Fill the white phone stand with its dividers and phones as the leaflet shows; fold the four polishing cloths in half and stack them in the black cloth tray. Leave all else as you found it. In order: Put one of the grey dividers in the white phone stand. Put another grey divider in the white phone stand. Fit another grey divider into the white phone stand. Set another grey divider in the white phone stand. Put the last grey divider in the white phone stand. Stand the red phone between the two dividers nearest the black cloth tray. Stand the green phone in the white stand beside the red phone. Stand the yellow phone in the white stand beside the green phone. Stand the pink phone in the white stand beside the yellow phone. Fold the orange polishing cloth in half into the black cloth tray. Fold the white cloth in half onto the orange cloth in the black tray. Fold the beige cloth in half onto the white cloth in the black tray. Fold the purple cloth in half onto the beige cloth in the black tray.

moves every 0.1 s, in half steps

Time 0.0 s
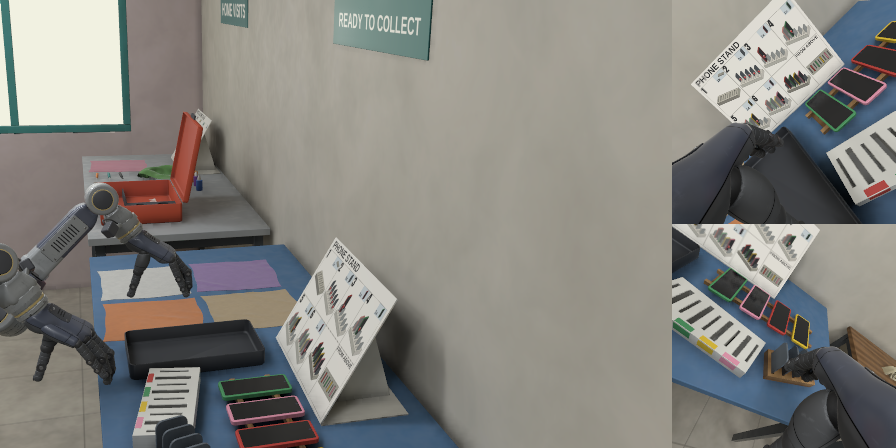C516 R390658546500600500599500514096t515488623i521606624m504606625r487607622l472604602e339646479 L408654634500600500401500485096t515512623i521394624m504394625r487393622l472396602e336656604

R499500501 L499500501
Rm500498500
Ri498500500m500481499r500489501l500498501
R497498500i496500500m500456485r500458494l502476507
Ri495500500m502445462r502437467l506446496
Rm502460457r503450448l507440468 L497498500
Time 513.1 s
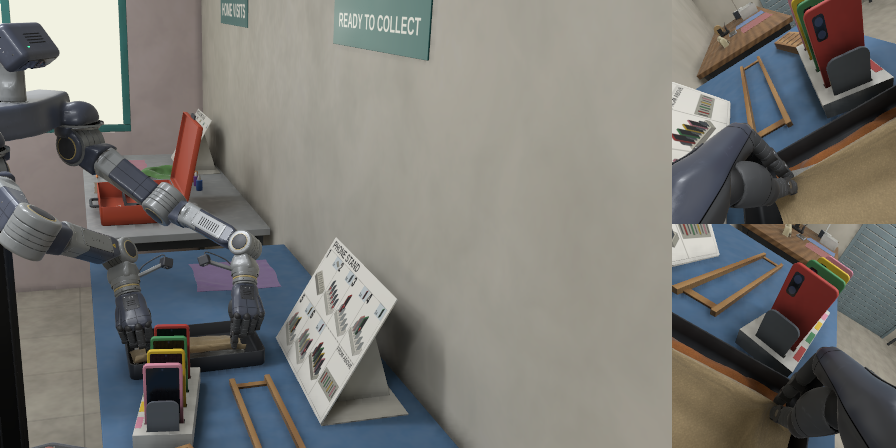C516 R400693640518598502531496405000t515539625i517553626m506545563r490543556l478541551e353612602 L447693656485598491469503595000t515458626i516446626m506455563r490457556l478458551e391631735

hold
R497500500t501515494i502485494 Lt501483494i503517493
R499500499499500499500t500507497i500494497m500499504r500498502l501499502 L500498500499500499500t500493497i501508497m500501504r500501503l500501501
R499500499496500498500t500496499i499507500m500498508r500498506l501498505 L500498500496500498500t500506499i500496499m500501509r500501504l501502506
R500498497496500498500t500491500i499512500m500500507l501498508 L500498497496500498500t500512499i499491499m500501510r500502508l501502505
R499498496496500498500t500489500i499512500m500500504r500499504 L500498497496498498500t500512499i499490499r500501505
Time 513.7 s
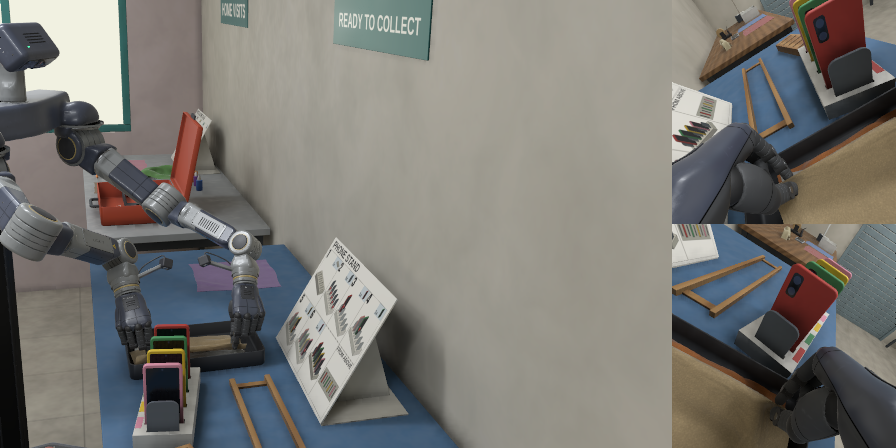C516 R400693640518598500531494405000t515536624i516558626m506543570r490541561l479539556e354612602 L448693656485598490469506595000t515463625i516443625m506457571r490459561l479460555e391632735

R500498494493500498500t500493500i499507500m500500502r500500502 L499498496493500498500r500500502l500500502
R502498496492500497500m500500502r500500502l500500502 L499500496492500497500t500503500m500500501r500500502l500500502
R502498496492500497500m500500502r500500502l500500501e501514504 L500498494492500497500i500499500
R500498494492500497500m500500502r500500502 L500496494492500497500r500500502l500500502
R500496494492500497500i500499500m500500502r500500502e497516503 L499496496492500497500r500500502
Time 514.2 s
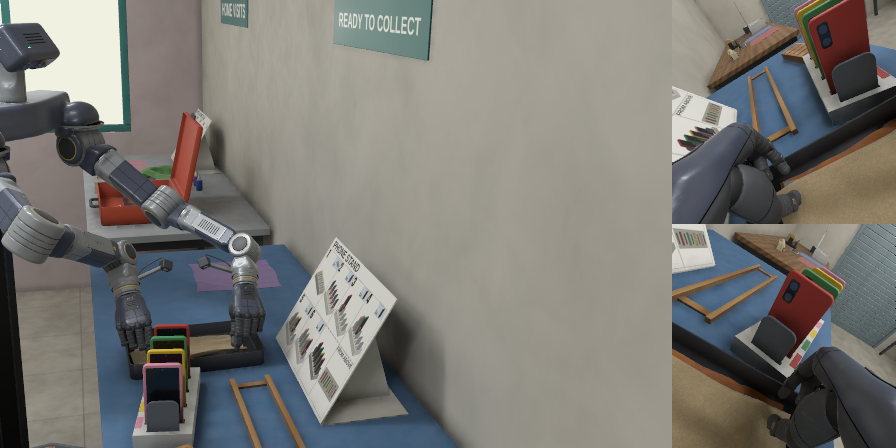C516 R401693637521598493531487406010t515529624i515565626m506543573r490541564l479539560e354614603 L448693654488598483469513594010t515471625i515435625m506456574r490459565l478460558e390634736

R500494494493500498500 L499494496493500498500
R500494494494500497500 L499492496494500500500l501501501
R499490499494500497500 L499488499494500497500
R497484503496500498500 L499484501496500498500
R498478507 L497478506497500500500
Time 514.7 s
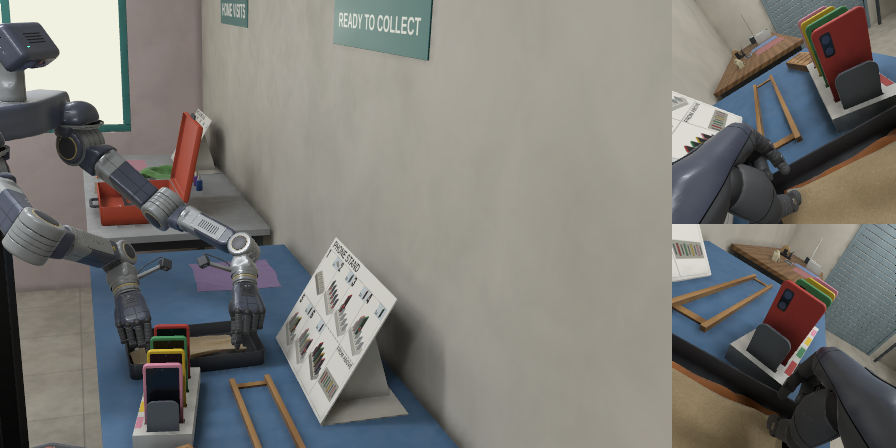C516 R401690636523597488531481407010t515529624i515564626m506543574r490541566l479539560e355614603 L449691653489597478469518593010t515471625i515435625m506456574r490459566l479461560e390636737

R497474508 L495472510
R495470513501500501500 L492472515503500500500
R494470517504500502500 L492470518504500502500
R493470522507500502500 L492470521506500503500e511496527
R490474522507500502500 L490474522507500502500
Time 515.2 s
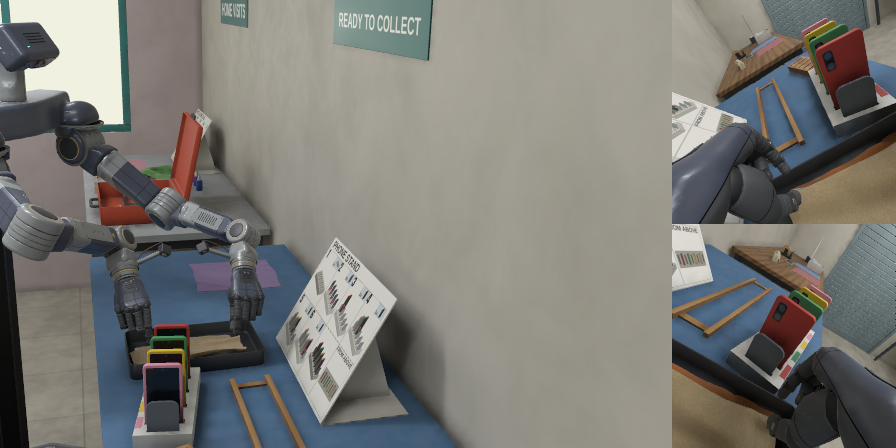C516 R400683640522597491531484406010t515529624i515564626m506543574r490541566l479539560e355612603 L447683656489597480469516594010t515471625i515435625m506456574r490459566l479461560e391637744

R494484514 L494482514
R497494506 L497494506501500501500
Re504492502
hold
hold
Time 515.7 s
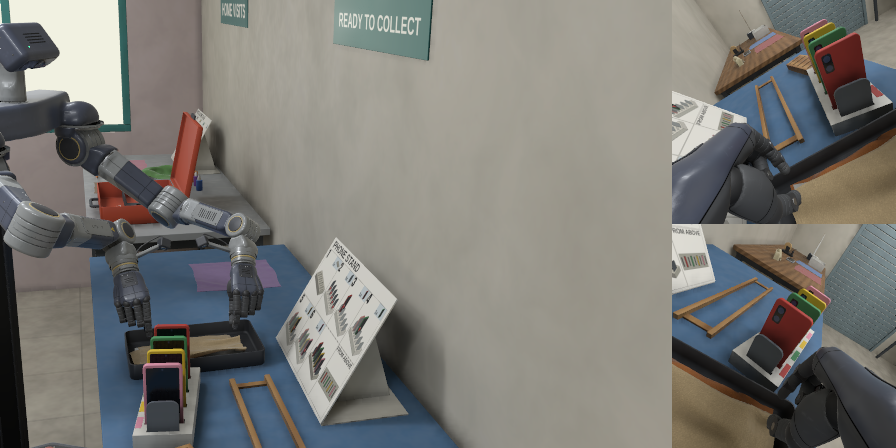C516 R399681642521597492531486406010t515529624i515564626m506543574r490541566l479539560e355611603 L447681658488598482469514594010t515471625i515435625m506456574r490459566l479461560e392637746

hold
hold
R499500501 L497506506496500498500
L497514511492500497500
L498518513489500497500
L498518513489500497500
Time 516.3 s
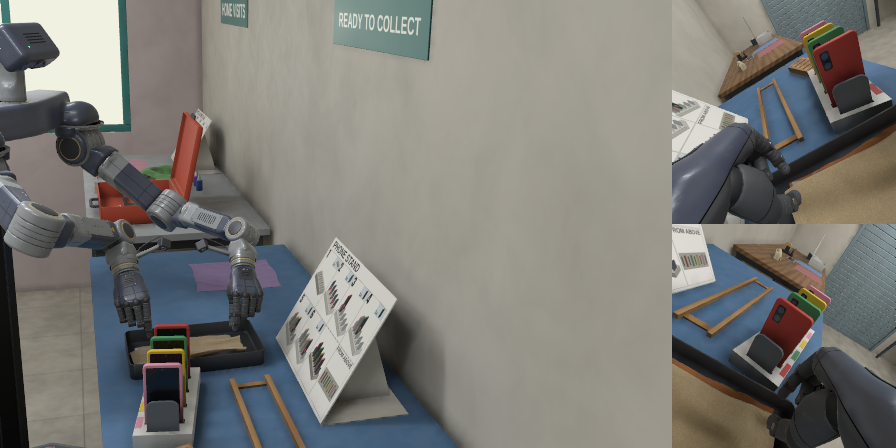C516 R399681642521597492531486406010t515529624i515564626m506543574r490541566l479539560e355611603 L447684660489597477469519593010t515471625i515435625m506456574r490459566l479461560e390640749

L497518514489500497500
L497518514489500497500
L498520513489500497500
L498520513490500495500
L498520510494500497500
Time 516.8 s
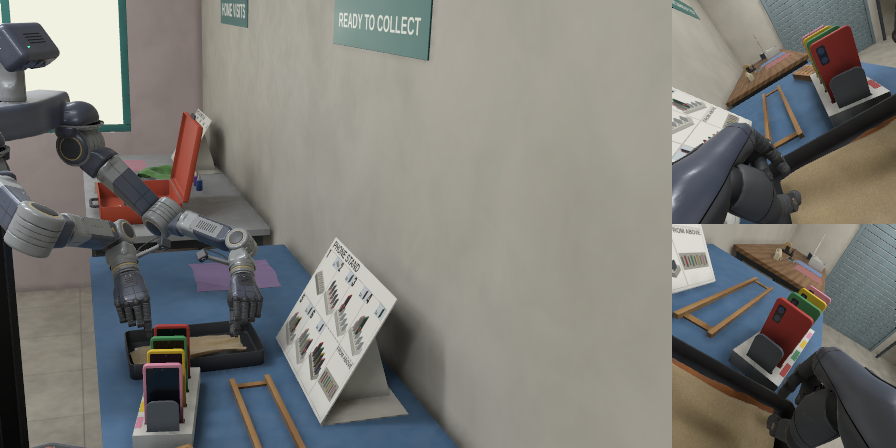C516 R399681642521597493531486406010t515529624i515564626m506543574r490541566l479539560e355611603 L447689663493594467470529591010t515471625i515435625m506456574r490459566l479461560e386647753

L497520506
L496520504
L494520505
L492514510
L491508514497500500500
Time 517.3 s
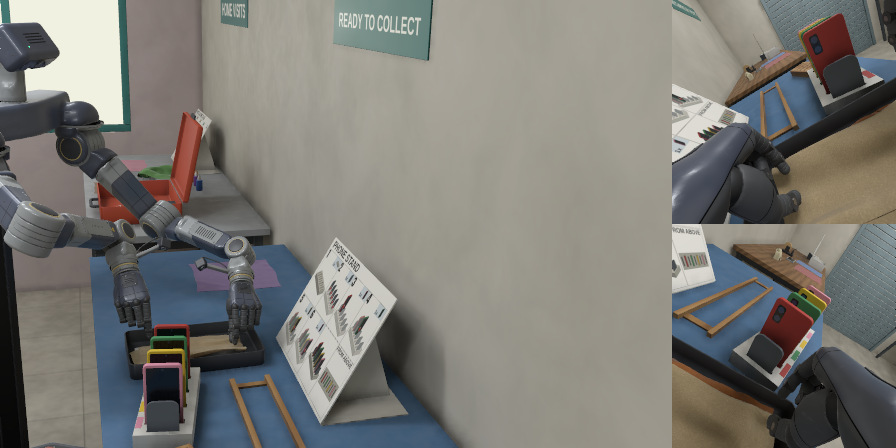C516 R399681642521597493531486406010t515529624i515564626m506543574r490541566l479539560e355611603 L446695664493594466470530591010t515471625i515435625m506456574r490459566l479461560e384649753

L489504518
L489502521500500500500
L488500519
L485500519
L485498519
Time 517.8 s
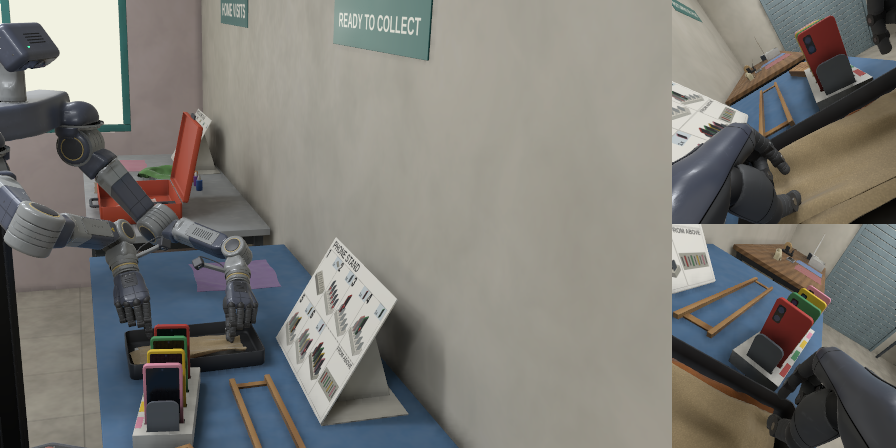C516 R399681642521597493531486406010t515529624i515564626m506543574r490541566l479539560e355611603 L443695669493594466470531590010t515471625i515435625m506456574r490459566l479461560e381653758

L485500519
L486500518
L486500518
L487498515
L488500514
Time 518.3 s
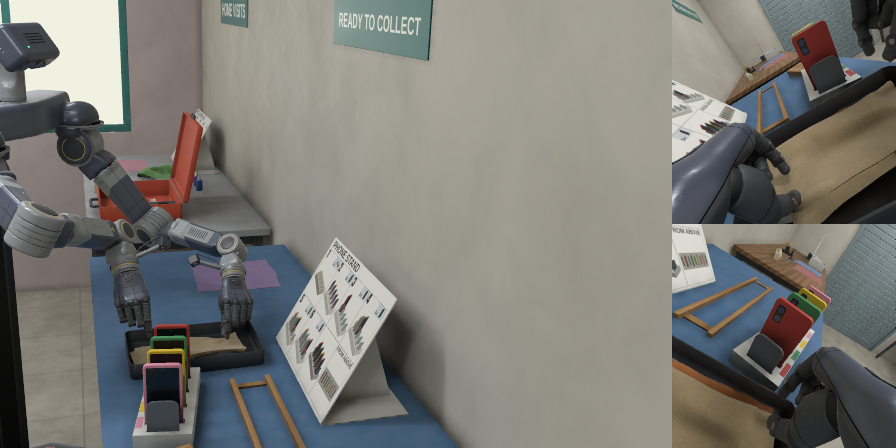C516 R399681642521597492531486406010t515529624i515564626m506543574r490541566l479539560e355611603 L440696674493594466470531590010t515471625i515435625m506456574r490459566l479461560e377656762

hold
hold
L499498501
hold
L499496501
R497496508 L499490501
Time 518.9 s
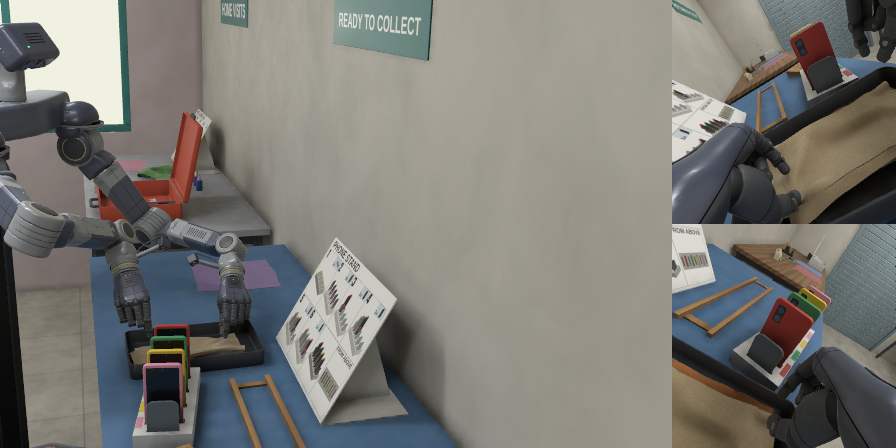C516 R399681642521597492531486406010t515529624i515564626m506543574r490541566l479539560e355611603 L439695675493594466470531590010t515471625i515435625m506456574r490459566l479461560e376657763

R495494518 L499480501
R492492527 L497468503
R491488532 L498460504e511490512
R491486541501496501500 L502456509507498502500
R495484548504492502500t500497500i500503500 L506452513513494505500t500503500i500497501
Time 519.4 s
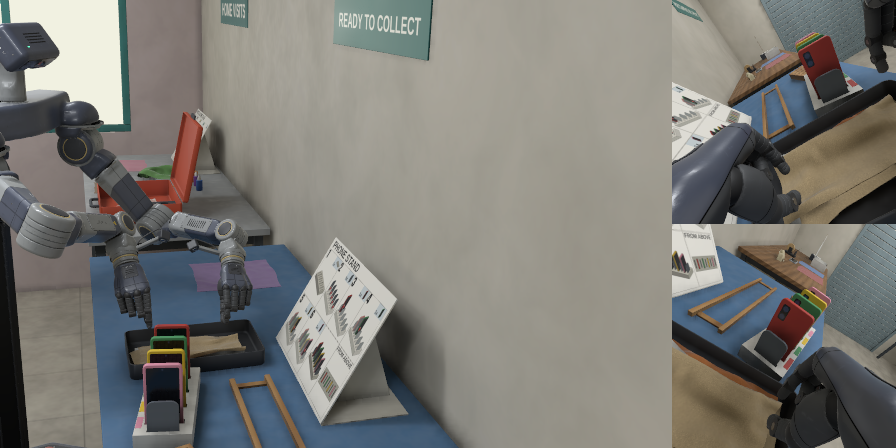C516 R398678651521598494533487407010t515529624i515564626m506543574r490541566l479539560e359613607 L439686676493595469469527591010t515471625i515435625m506456574r490459566l479461560e378655765

R496482555504488502500e524500527 L509448519520490507500
R496482561504484502500t500497500i500504500e528494531 L513448526524486508500t500504500i500496500
R507484558504480502500t500495500i500505500e524490527 L511454542519482509500t500505500i500495500
R520486552503474503500t500497500e519486521 L505466555515478508500t500502500i500498500
R529488549503472503500t500493500i500507500e516486518 L501478569510476505500t500507500i500493500
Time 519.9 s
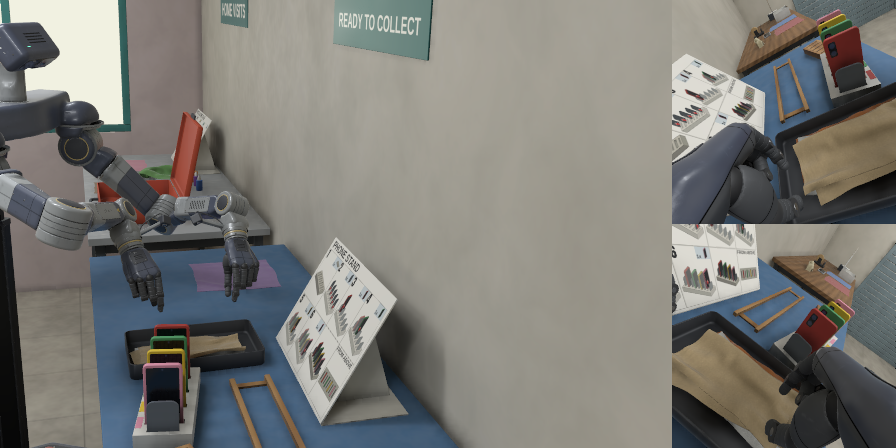C516 R400674666519598501551491414019t515523624i515571626m506544574r490541566l479539560e366611615 L442674687489598484452509587019t515476625i516430626m506456574r490459566l479461560e384649770

R530488548506470503500t500497500i500503500e512482513 L496488579504474504500t500503500i499497500
R532488547506470503500t500491500i500508500 L496490582504472504500t500509500i499491500
R530488545504470502500t500497500i500503500 L496490582504472504500t500503500i500498500
R529490547504470502500t500491500i500509500 L495490580504472504500t500510500i500491500
R530488548503470503500t500498500i500502500e511482512 L496490579503472503500t500502500i500499500
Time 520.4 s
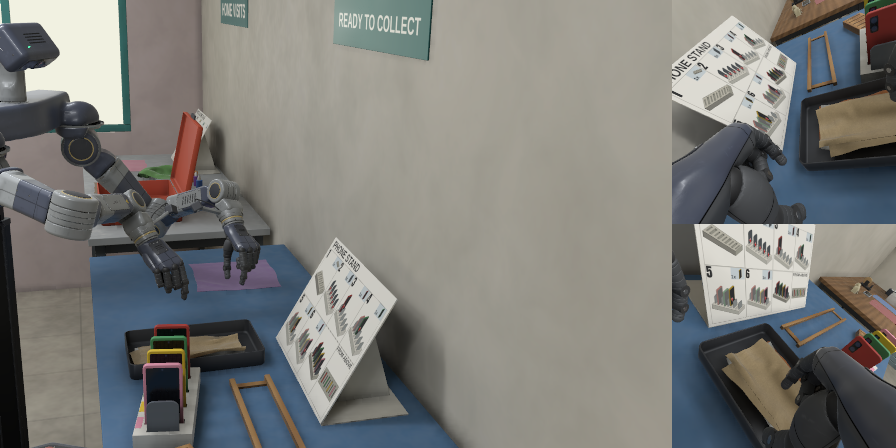C516 R409671679514599509573496432033t515514624i515580626m506544574r490541566l479539560e369607618 L441671710490598484430505572034t515487625i515420626m506456574r490459566l479461560e375655780

R530488548504470504500t500490500i500510500 L498488581504472502500t500509500i500491500
R530490548506472503500t500497500i500503500 L496488582506472503500t500503500i500497500e473508530
R529490549504472502500t500490500i500510500 L496490582504472504500t500511500i500490500
R527490556503472500500t500496500i500504500 L498490581504474504500t500504500i500496500
R523492563501476501500t500489500i500510500e520496536 L492490580503476503500t500511499i500489499
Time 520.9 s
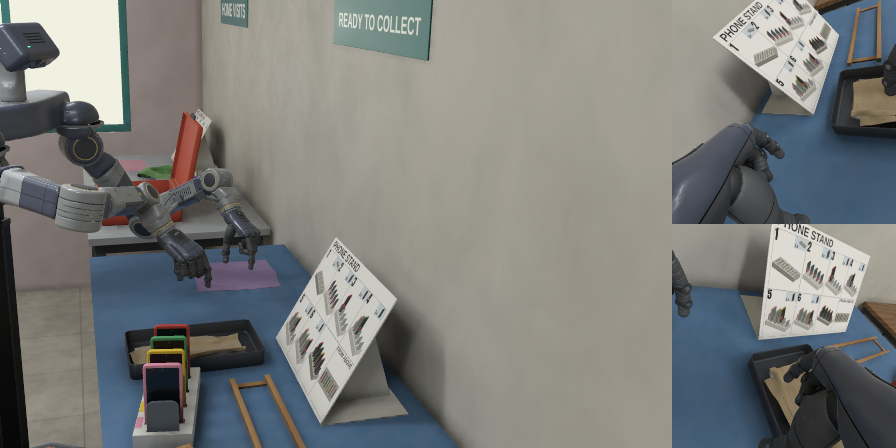C516 R417668694508599515589500454047t515504625i515590626m506544574r490541566l479539560e372605623 L441669733492598485414501551047t515496625i515410626m506456574r490459566l479461560e366658788

R521494570500478500500t500495500i500505500e523494546 L486492580501476501500t500506499i500494499
R521494573501478499500t500490500i500510499e521498546 L485494581501478501500t500511500i500490500
R519494572501478499500t501494500i500505500e518498543 L484494580501478499500t500504500i500497500
R519494569500478500500t500491498i500508498e516500545 L484496580501478499500t500508499i500492499
R521492570500478500500t500496499i500503499e515498546 L484494580501478501500t500504499i500496499
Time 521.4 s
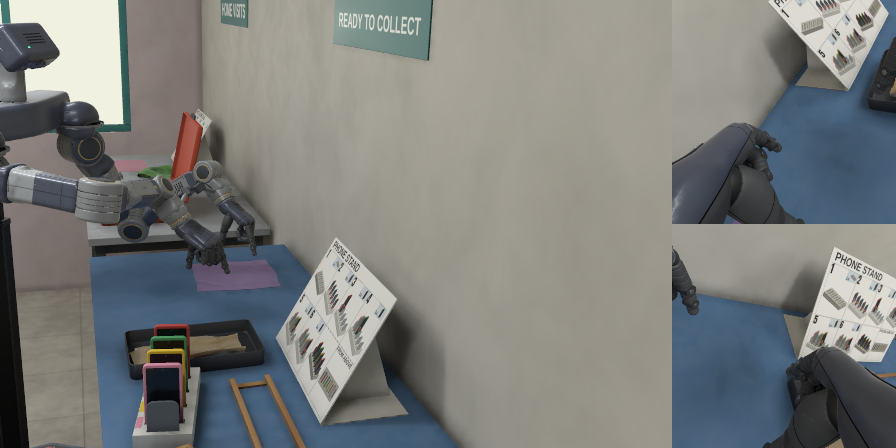C516 R423667714504599516596501473066t515491624i515601625m506544574r490541566l479539560e377604636 L437667755495598483405501531067t515509624i515397625m506456574r490459566l479461560e356662791

R521492570501478499500t500495499i500505499e513496547 L484494580501478501500t500506499i500495499
R521494570501478499500e512500552 L484494580500478500500
R519494572501478499500e509504549 L484494580500478500500
R519494572501478499500e507506553 L484494580500478500500
R521494570501478499500e506504554 L482494578500478500500
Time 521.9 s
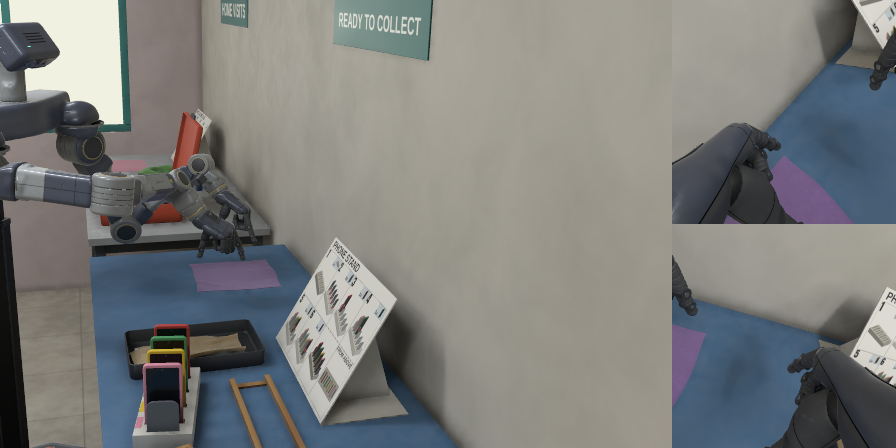C516 R430665735500598518600501494072t515488623i515605624m506544574r490541566l479539560e380604650 L433666778499598482400500510071t515512623i515396624m506456574r490459566l479461560e348664793

R519494572500478497500e503500554 L482494578501478501500
R517494572499480499500e500502557 L484494580501478501500
R514494571500482500500e497506559 L484494580500478500500
R509498573501484499500e494506562 L482496578501482499500
R504500572501486499500e491508568 L481498577501484499500
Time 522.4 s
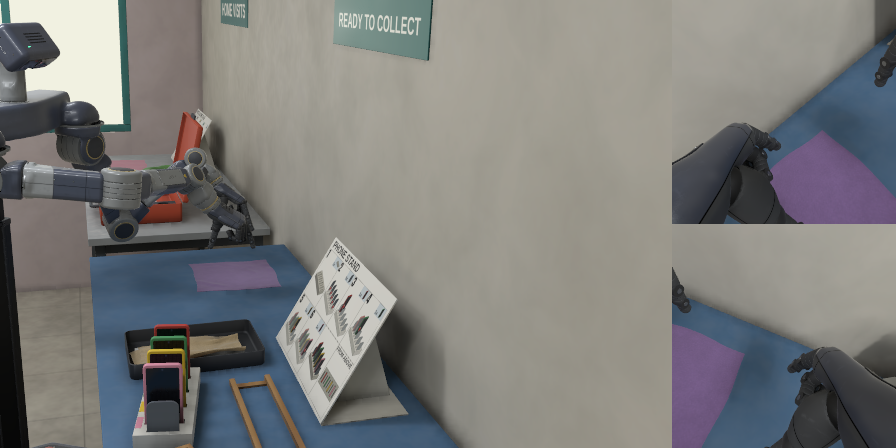C516 R434665755498599517599500512072t515488623i515606623m506544574r490541566l479539560e380605667 L429665800502598483400501490071t515512623i515396624m506456574r490459566l479461560e344664796

R503500568501488499500e489508565 L480500576500486500500
R501500564501488499500e486506562 L480500573500486500500
R503500557500490497500e482508557 L483500564501488499500
R502500550501492499500e482506554 L485500555501490499500
R501500540501492499500 L485500546500490500500
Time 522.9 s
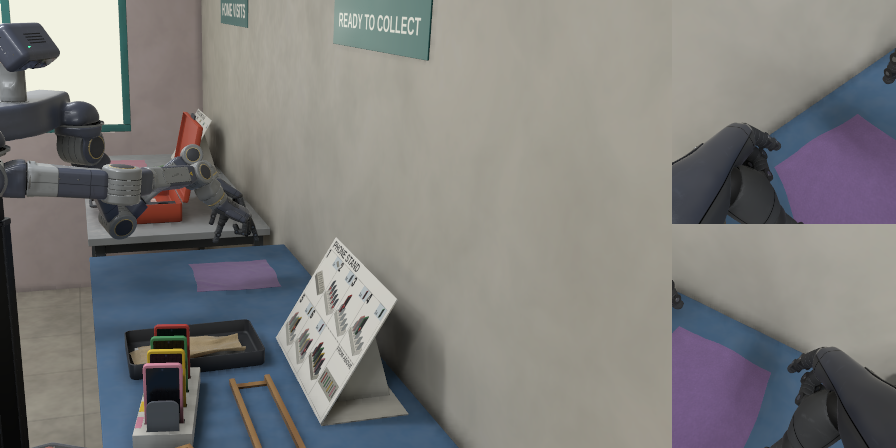C516 R435666771496598517598500522072t515488623i515606623m506544574r490541566l479539560e376607684 L424666818505598483402501479071t515512623i515396624m506456574r490459566l479461560e341663799

R500498533500494497500 L488498538500492500500
R499498525500496500500 L492498529501494501500
R499498517500496500500 L493498520
R498498507 L494500508501498499500
L497500500
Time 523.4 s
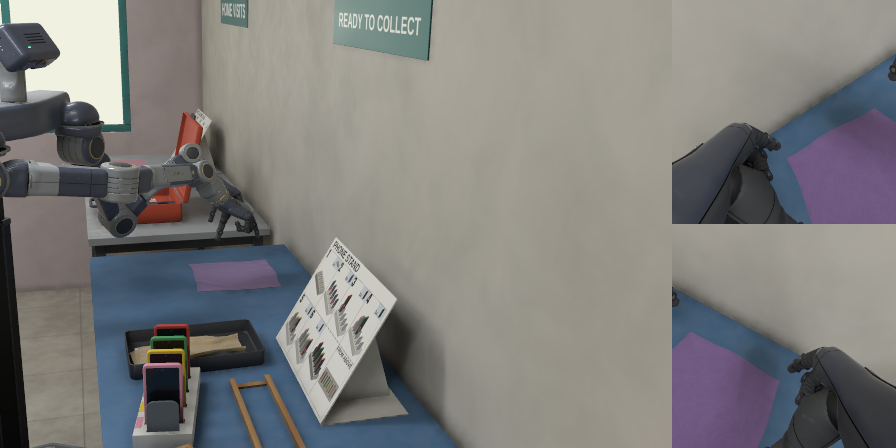C516 R435666776496599517597500526072t515488623i515606623m506544574r490541566l479539560e373607692 L423666824505598483403501475071t515512623i515396624m506456574r490459566l479461560e340662800

hold
R499498499
hold
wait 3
L497498497
R497498497 L497498494
